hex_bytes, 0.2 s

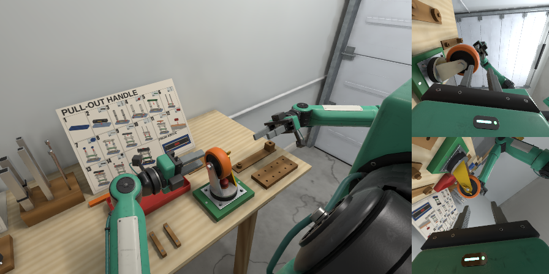R 180 432 611, -79 1 -61, 52 -53 -67, 50. L -28 418 484, 79 4 61, 17 -97 -16, 33. Base. Camera 598, -1 58 82, 100 2 0

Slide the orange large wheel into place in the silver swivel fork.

7E085275A8008008008A781282C85195C7D07DAAE3800800800
